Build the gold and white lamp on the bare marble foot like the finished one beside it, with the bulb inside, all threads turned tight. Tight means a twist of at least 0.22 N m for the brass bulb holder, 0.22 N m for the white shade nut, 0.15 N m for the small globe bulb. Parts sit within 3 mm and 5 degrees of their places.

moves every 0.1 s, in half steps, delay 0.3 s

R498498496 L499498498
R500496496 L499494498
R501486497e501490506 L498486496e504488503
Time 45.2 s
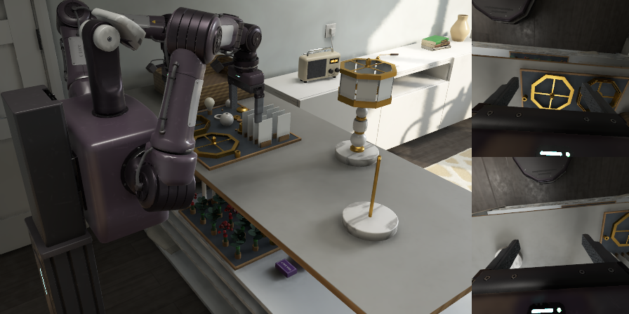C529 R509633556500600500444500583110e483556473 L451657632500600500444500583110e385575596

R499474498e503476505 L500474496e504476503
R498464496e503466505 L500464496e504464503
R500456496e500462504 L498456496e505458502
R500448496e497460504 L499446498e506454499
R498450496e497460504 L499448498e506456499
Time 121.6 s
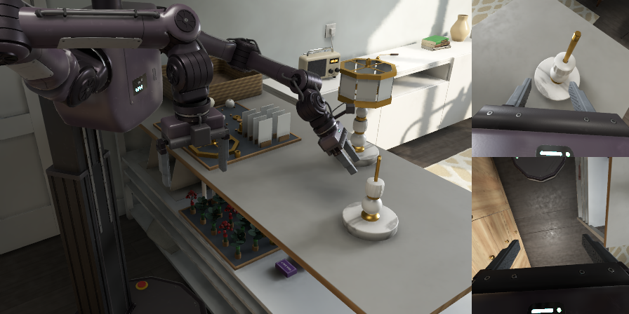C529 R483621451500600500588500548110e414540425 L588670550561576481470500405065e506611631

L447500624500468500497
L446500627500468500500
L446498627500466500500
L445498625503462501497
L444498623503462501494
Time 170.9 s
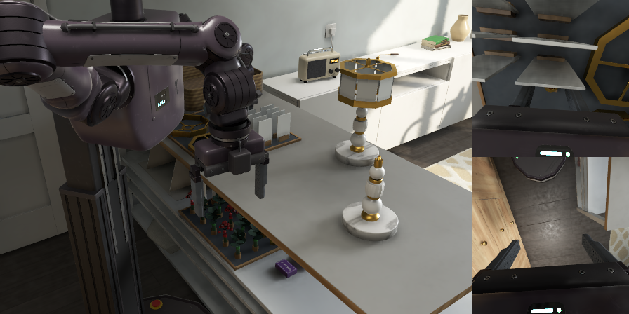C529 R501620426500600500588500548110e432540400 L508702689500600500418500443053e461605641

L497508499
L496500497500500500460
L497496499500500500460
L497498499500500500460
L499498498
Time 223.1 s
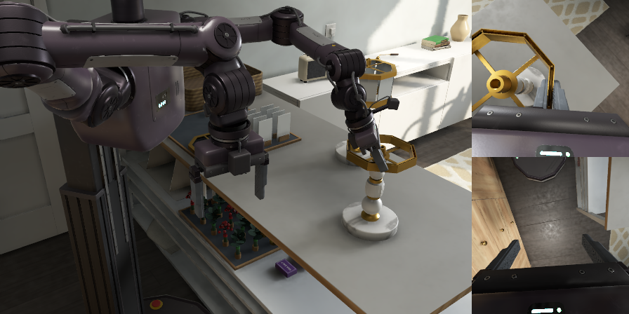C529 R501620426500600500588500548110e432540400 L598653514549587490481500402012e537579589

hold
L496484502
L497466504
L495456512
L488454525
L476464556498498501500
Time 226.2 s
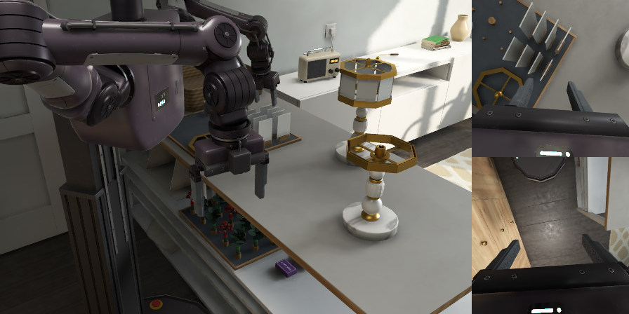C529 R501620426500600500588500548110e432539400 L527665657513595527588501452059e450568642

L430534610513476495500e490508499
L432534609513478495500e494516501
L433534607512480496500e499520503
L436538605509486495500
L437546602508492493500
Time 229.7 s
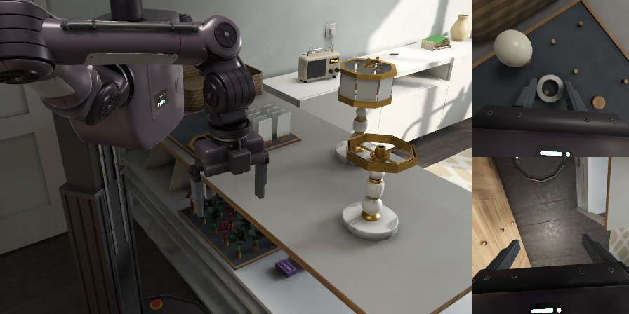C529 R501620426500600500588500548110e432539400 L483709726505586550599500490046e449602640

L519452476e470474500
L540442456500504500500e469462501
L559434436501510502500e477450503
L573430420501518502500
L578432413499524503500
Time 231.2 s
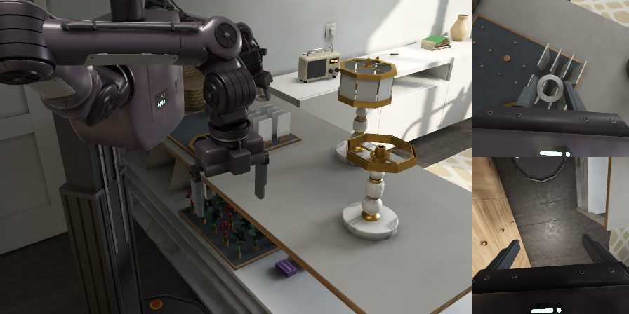C529 R501620426500600500588500548110e432539400 L529665672526588540580504440046e439581640

L562454383496540502500e554504512
L559462382497542499500e554504512
L558464380497542499500e565504511
L556468377497542499500
L558470376496540497500
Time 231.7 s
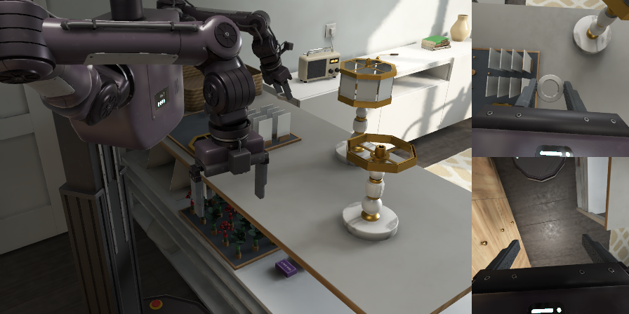C529 R501620426500600500588500548110e432539400 L547652641538589526551504414046e449581643

L555476375496540497500
L555478375496540497500
L558480376498538496500
L558484376498536496500
L558486376498536496500
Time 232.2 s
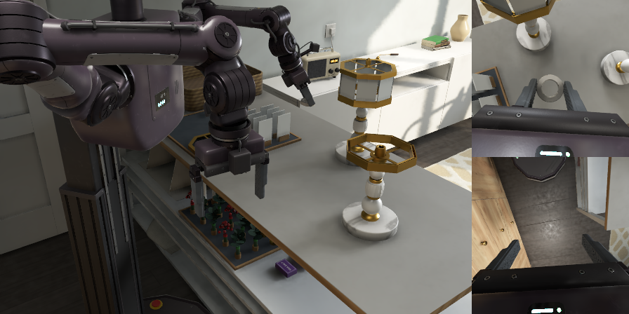C529 R501620426500600500588500548110e432539400 L564644607545589507513501401046e470581645

L559488377498534496500
L557492378498532496500
L556494381498528496500e598496441
L554496389501524497500
L551496400500520496500
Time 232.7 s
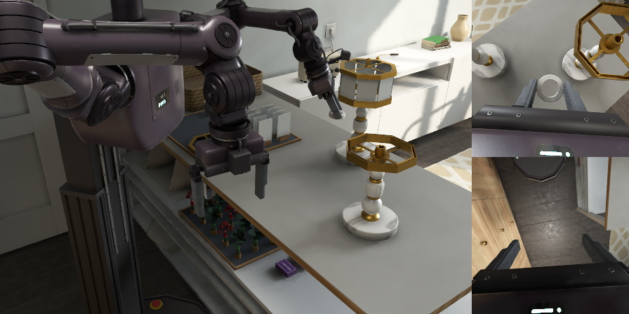C529 R501620426500600500588500548110e432539400 L581641572547588490479500402046e498581637

L541500412499516498500
L535502426499512498500
L530504441499508498500
L523506454499506498500
L514508467
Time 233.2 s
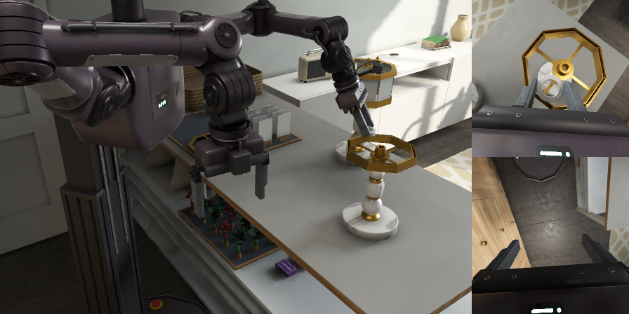C529 R501620426500600500588500548110e432540400 L596641544545587480460500409046e521580620

L509510479
L504504491
hold
hold
hold
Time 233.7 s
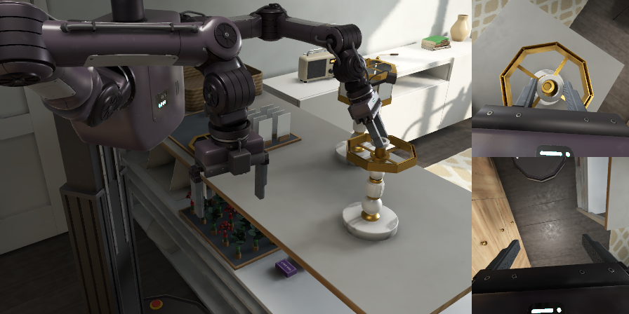C529 R501620426500600500588500548110e432540400 L601644533545587478456500410046e528581610

L498498501
hold
L496498502
hold
hold
L498498501
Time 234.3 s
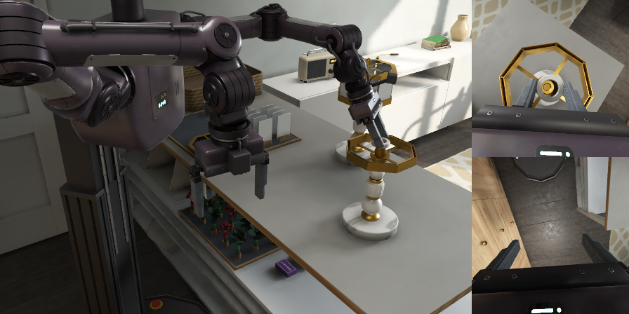C529 R501620426500600500588500548110e432540400 L601644533545586478456500410046e528581610

hold
L500500500
L502504504
L503506505
L503506505500496500500
L502506504500486500500
L498506501500476500500
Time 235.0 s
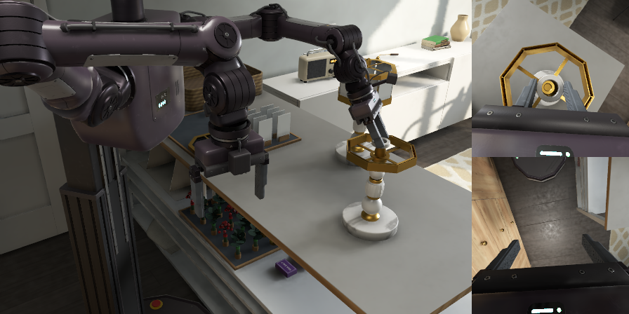C529 R501620426500600500588500548110e432540400 L602644534545586478456500410046e528582610

L496506502500470500500
L498506501500468500500
L498508501500476500500
L498508501
L497508504500498500500e504494495
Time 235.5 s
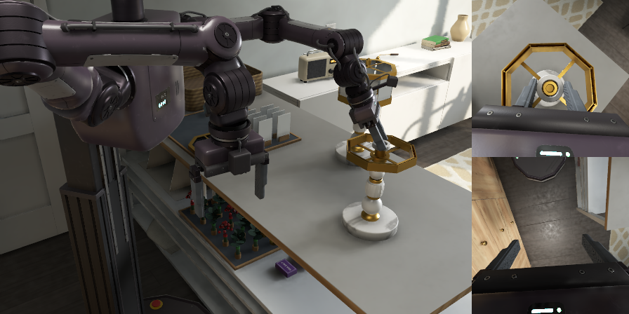C529 R501620426500600500588500548110e432540400 L602646535548587486472500404046e530582607

L496508502e503496496
L496508502
L498508501
L498508501
hold
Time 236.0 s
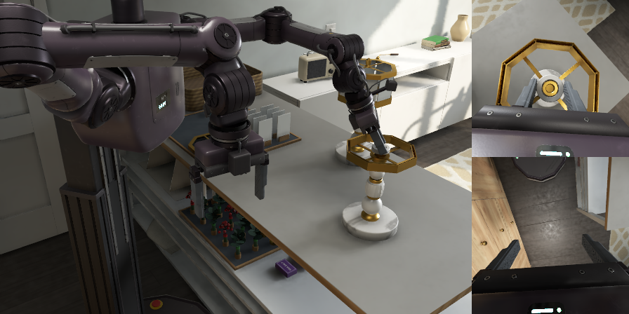C529 R501620426500600500588500548110e432540400 L602649535549587491482500402046e531582605

hold
L498500501500500500500
hold
hold
hold
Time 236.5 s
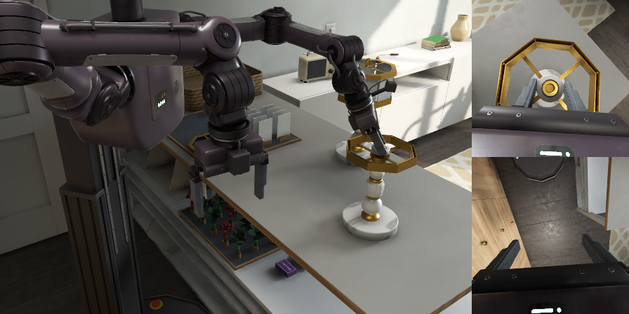C529 R501620426500600500588500548110e432539400 L602649535549586491482500402046e531583605

L498498501
hold
hold
hold
L498498501500500500511
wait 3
L498500501501500502500
L496504502502500512500
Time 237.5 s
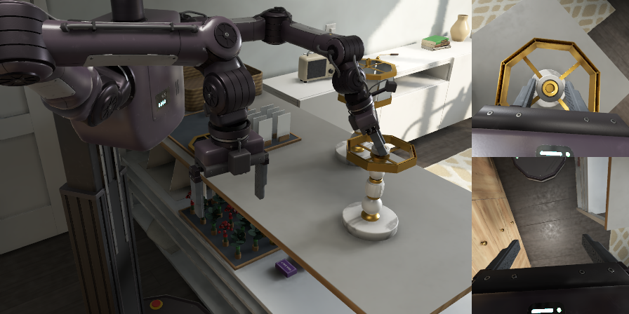C529 R501620426500600500588500548110e432539400 L602649535549587491482500402057e531582605

L496508500504500525500
L495506498506500533500
Re505498502 L493504499507500537500e526470429
L492502502507500539500e524454419
L493498504509502538500e520460407
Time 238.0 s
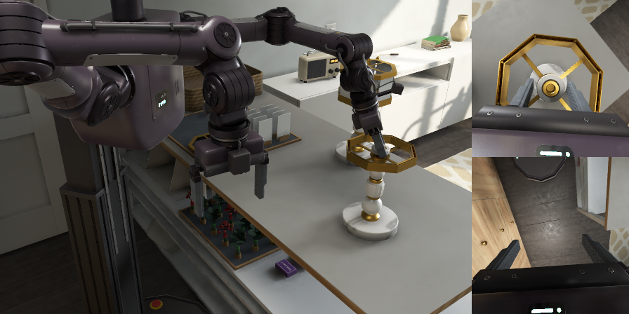C529 R501620426500600500588500548110e432539400 L602651535538592493482500402057e533582601

L492498502506502533500e518476402
L494496501504500525500e510484413
L496496502503500514500
hold
hold
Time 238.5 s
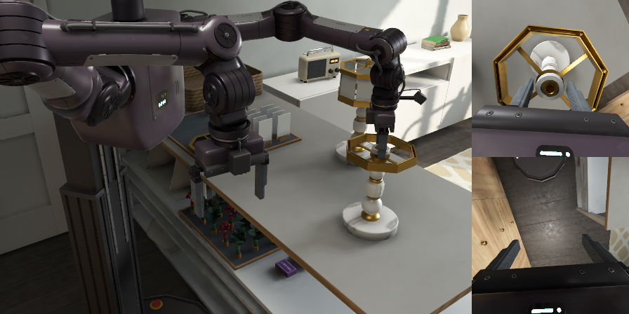C529 R501620426500600500588500548110e432539400 L601651535504600499481500402057e539573580

hold
hold
hold
L495500503
hold
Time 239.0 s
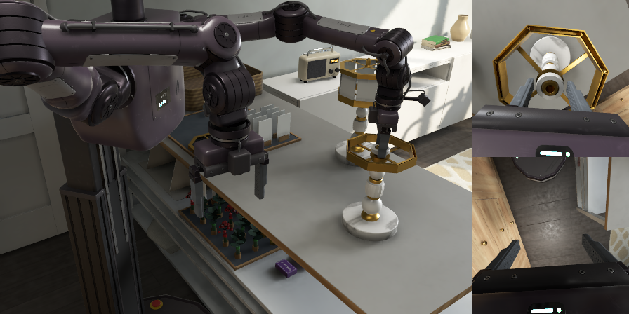C529 R501620426500600500588500548110e432539400 L601651535500600500481500402057e539572573

hold
hold
hold
L496500502500492500500
L496500502500454500500e498490492
L496498502499412498500e497474490
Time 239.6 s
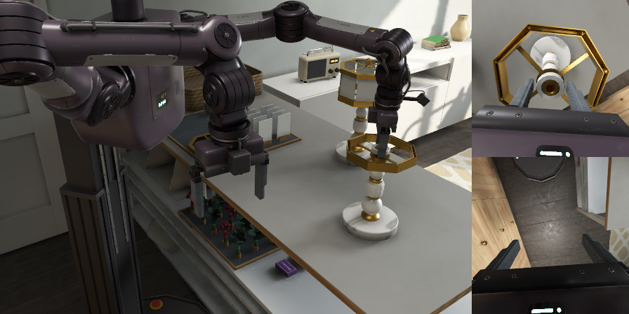C529 R501620426500600500588500548110e432539400 L601651535500600500481500402057e539572574

L496496502500396500500e496476488
L496498502500392500500e498482483
L496500502500392500500e498488488
L496500502500392500500
L496498502500392500500e501504490
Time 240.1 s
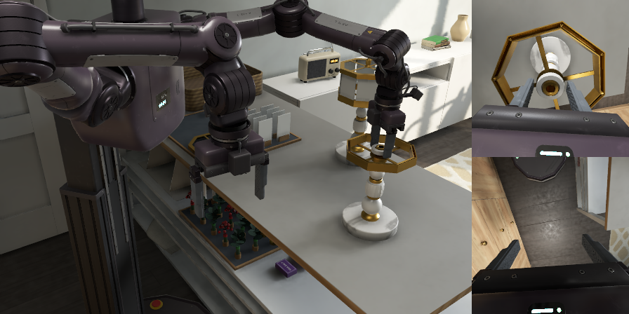C529 R501620426500600500588500548110e432539400 L601651535500600500536500407057e539568574

L496500502500392500500e500500491
L496498502500392500500e501500488
L496498502500390500500e501506490
L496498502500392500500e501504493
L496500502500392500500
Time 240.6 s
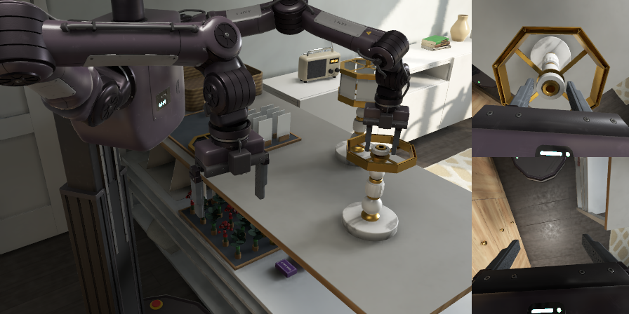C529 R501620426500600500588500548110e432539400 L601651535500600500599500483057e538566573

L496498502500392500500e501506490
L497500504500400500500e500500491
L498498501500438500500
hold
hold
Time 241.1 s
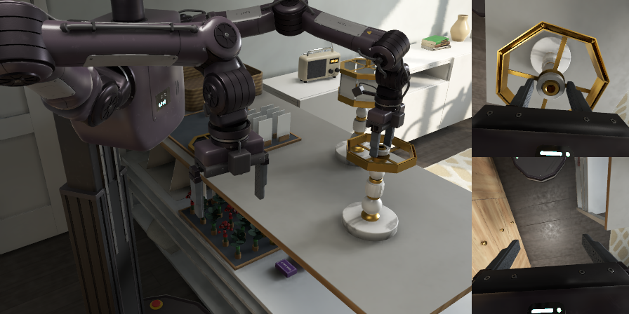C529 R501621426500600500588500548110e432539400 L601651535500600500564500577057e538566573

L496500502499500498460
L495500503499500498460
L497498504500500500460
hold
L496498502500500500460
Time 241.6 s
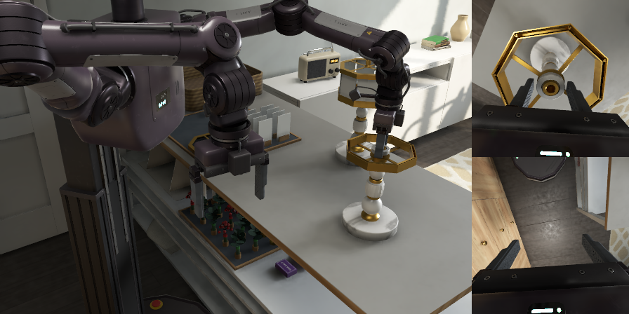C529 R501620426500600500588500548110e432539400 L601651535500600500540500591057e538566573

L496500502500500500490
L496500502500508500490
L496500502500544500490
L496502502500584500500e497484486
L496502502500602500500
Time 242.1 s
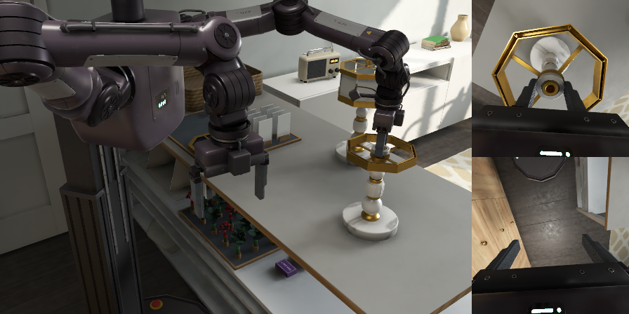C529 R501620426500600500588500548110e432539400 L601651535500600500540500591046e538566573

L496502502500604500500
L496502502500604500500
L496502502500604500500e501500488
L496502502500604500500
L496502502500604500500e502508492
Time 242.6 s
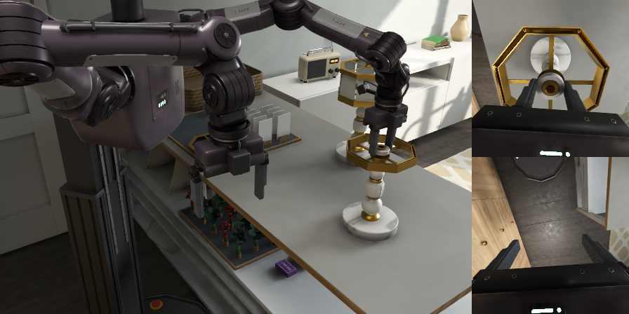C529 R501620426500600500588500548110e432539400 L601651535500600500591500541046e537562572

L496502502500604500500
L496502502500604500500e502506495
L496502502500604500500e502508495
L496502502500604500500e502510492
L496502502500604500500e502510495
